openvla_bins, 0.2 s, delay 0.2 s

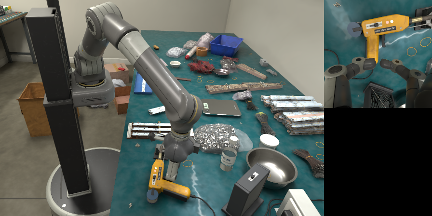R 48 220 802, -4 79 61, 33 -57 76, 7, tips 0 -16 158, 30 125 157, 0 14 161, -30 124 157. Base. Camera 727, 5 -84 -54

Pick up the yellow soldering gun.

128 129 128 128 128 128 12 128 128 128 128 128 128 128 128 128 128 128 128 128 128 128
